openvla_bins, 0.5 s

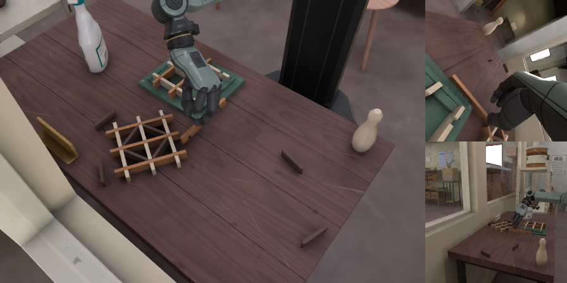R -44 -67 934, -22 84 50, 77 47 -44, 23, tips 19 35 149, 30 77 150, 8 77 150, -14 48 80. Base. Camera 777, -2 -59 -80

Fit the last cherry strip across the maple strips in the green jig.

127 132 133 128 128 128 46 128 127 128 128 128 128 128 128 128 128 128 128 128 128 128
